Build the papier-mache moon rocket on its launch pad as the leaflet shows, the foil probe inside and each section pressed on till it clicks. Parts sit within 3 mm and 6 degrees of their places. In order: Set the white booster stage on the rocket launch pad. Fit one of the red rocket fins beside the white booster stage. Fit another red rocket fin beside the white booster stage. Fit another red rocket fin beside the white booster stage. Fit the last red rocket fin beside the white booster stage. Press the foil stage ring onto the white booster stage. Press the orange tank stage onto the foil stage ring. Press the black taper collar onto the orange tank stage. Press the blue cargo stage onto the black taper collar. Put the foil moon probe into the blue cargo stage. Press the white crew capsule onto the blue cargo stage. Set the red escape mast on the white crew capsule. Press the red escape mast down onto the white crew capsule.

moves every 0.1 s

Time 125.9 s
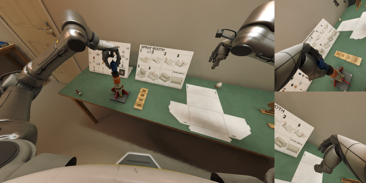C550 R603570358501600499547500588052t513516634i526585636m507585635r489543571e646546270 L466576363500600501426500433028t515473634i526429636m506428635r489453560e379570313

hold
L500501499
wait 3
L499500499
L499502499501500499500
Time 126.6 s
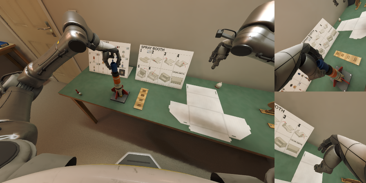C550 R603570358501600499547500588052t513516634i526585636m507585635r489543571e646546270 L466577363500600500426500433028t515473634i526429636m506428635r489453560e379571313

L499504500
L499504500
L500504499
L500504498
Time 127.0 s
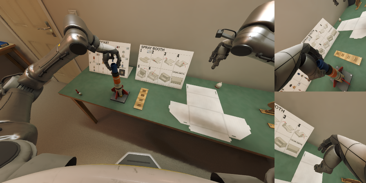C550 R603570358501600499547500588052t513516634i526585636m507585635r489543571e646546270 L466579364501600501426501433028t515473634i526429636m506428635r489453560e378572312

L500503499
L499503499
hold
hold
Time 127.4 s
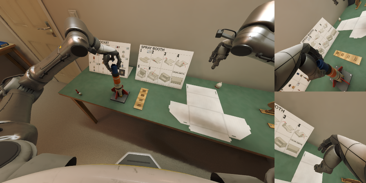C550 R603570358501600500547500588052t513516634i526585636m507585635r489543571e646546270 L466580363501600501426501433028t515473634i526429636m506428635r489453560e378573311

hold
L500501499t502479494i498511496m500510495
L500503499t504467489i497517494m500516493r500501501
L499505499t505462485i497520493m500518492
L499507499t505461485
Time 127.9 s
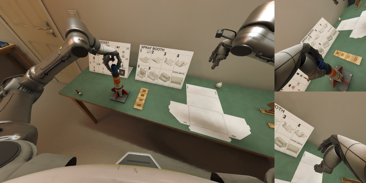C550 R603570358501600500547500588052t513516634i526585636m507585635r489543571e646546270 L466581364501600501426501433027t515472634i526429635m507429634r489454561e378574311

L499510499t505462485i497520493m499518492r500499499
L499511499t505462485
L499511500t504462485m499518493
L499510500t504462485
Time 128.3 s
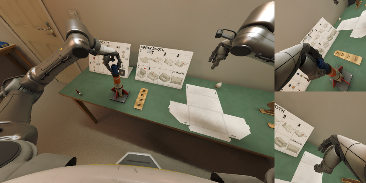C550 R603570359501600500547500588052t513516634i526585636m507585635r489543571e646547271 L466581364501600502426502433027t515472634i526429635m507429634r489453560e378574312

L499506499t504462485
L499502499499501500500t504462485
L499502499t504462485
L499502499t504462484
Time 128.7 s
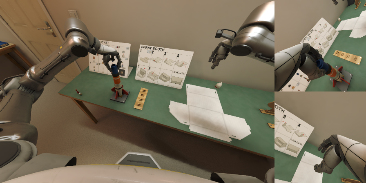C550 R603570358501600499547500588052t513516634i526585636m507585635r489543571e646546270 L466581364501600501425501434027t515472634i526429635m507429635r489453560e378573311

Lt504462484
Lt504462484
L500502499t503471490i497515495m499514494
L500501499t501490498i499505499m500505499
L500500499t500501500i500499500m500499500
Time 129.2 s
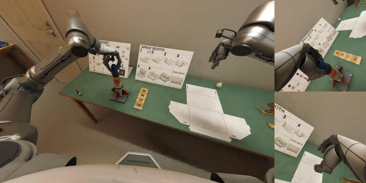C550 R603570358501600500547500588052t513516634i526585636m507585635r489543571e646546270 L466581364501600501425501434029t515474634i526428635m507428635r489453560e378573311

hold
L499500499i500499500m500499500
Lt500500499i500499500m500499500
L499499499t500502500i500497500m500497500
L500494499t499505500i500493500m500493500r500502503
L500488499t499508500i500491500m500490500r500503507
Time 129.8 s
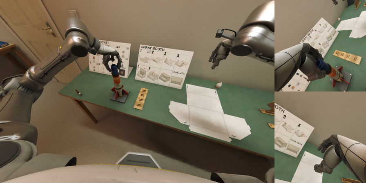C550 R603570358501600499547500588052t513516634i526585636m507585635r489543571e646546270 L466580363501600501425501434037t514477634i526424635m507424635r489454561e378573311

L499478499t499505500i499494500m500494500r500503507
L496471499r500501506
L487471499r500500504
L476476500r500500503
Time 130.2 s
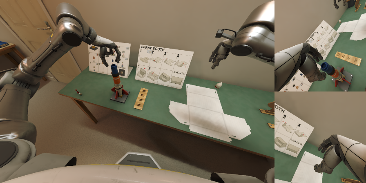C550 R603570358501600499547500588052t513516634i526585636m507585635r489543571e646546270 L463570363501600501425501434048t513482634i525418635m507417635r489456569e377566313

L463486500
L452494500r500500501
L446498501e475500471
L445499501
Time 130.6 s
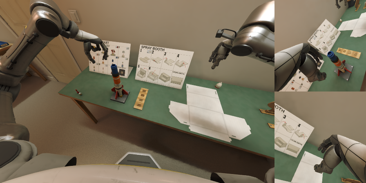C550 R603570358501600500547500588052t513516634i526585636m507585635r489543571e647546270 L445566364501600501425502434048t513482634i525418635m507417635r489456571e367564302

L447503501
L449508501
L454517501
L459527500
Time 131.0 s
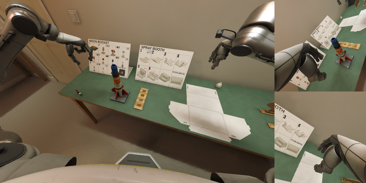C550 R603570358500600500547500588052t513516634i526585636m507585635r489543571e647546270 L426569365501600501425502434048t513482634i525418635m507417635r489456571e358564289

L464537500
L467542500
L469544500499499501500
L469545500
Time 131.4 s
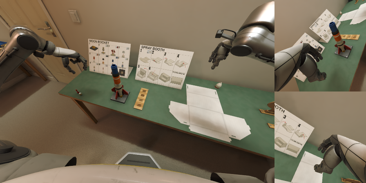C550 R604570358501600500547500588052t513516634i526585636m507585635r489543571e647546270 L409587366501600500425501434048t513482634i525418635m507417635r489456571e354571278

L469544500
L469545500
L470545500
L470544500
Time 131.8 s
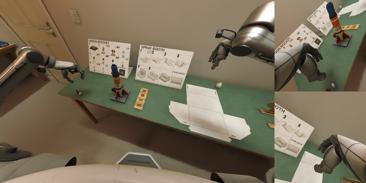C550 R604570358501600500547500588052t513516634i526585636m507585635r489543571e647546270 L396607367501600500425501433048t513482634i525418635m507417635r489456571e353579270

L470543499
L472542499
L477538500
L485532500
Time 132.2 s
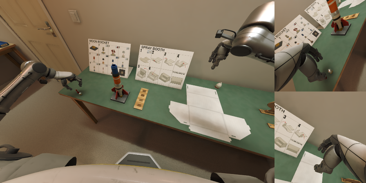C550 R604570358501600500547500588052t513516634i526585636m507585635r489543571e647546270 L384625367501600500425501433048t513482634i525418635m507417635r489456571e355586266

L493522499
L498512499
L500505499
hold
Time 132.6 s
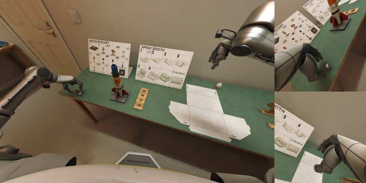C550 R604570358501600499547500588052t513516634i526585636m507585635r489543571e647546270 L382632367501600500425501433048t513482634i525418635m507417635r489456571e356589266

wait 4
L501498499
hold
L501498499
hold
hold
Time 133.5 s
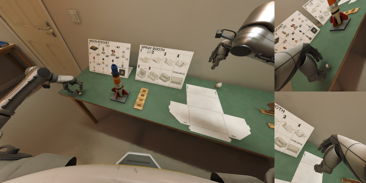C550 R604570358501600499547500588052t513516634i526585636m507585635r489543571e647546270 L382632367501600500425500433048t513482634i525418635m507417635r489456571e356589266

L505503497t500499500i500502500m500502500
L509508496t501495501i500505500m500505500
L508515496i500505500
L505520497t501496500i500505500m500505500
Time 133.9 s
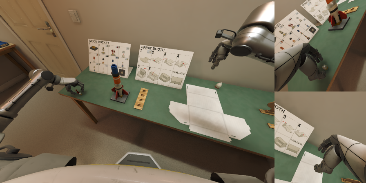C550 R604570358501600499547500588052t513516634i526585636m507585635r489543571e647546270 L385637366501600500425500433039t514477634i525423635m507422635r489456571e356591265

L503518498t501495500i500504500m500505500
L501512499i500503500
L501505499t501492499i500504499m500503499
Lt500499500i500501500m500501500
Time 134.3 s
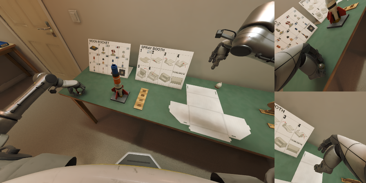C550 R604570358501600499547500588052t513516634i526585636m507585635r489543571e647546270 L385642366501600500425500433028t515471634i525427635m507427635r489456571e357594264

Lt500497500i500502500m500502500
L500499499t500502501i500499501m500499501
Lt500499500i500501500m500501500
Lt501497500i500504500m500504500
L500500499t501495500i500506500m500505500
Lt501495500i500505500m500505500
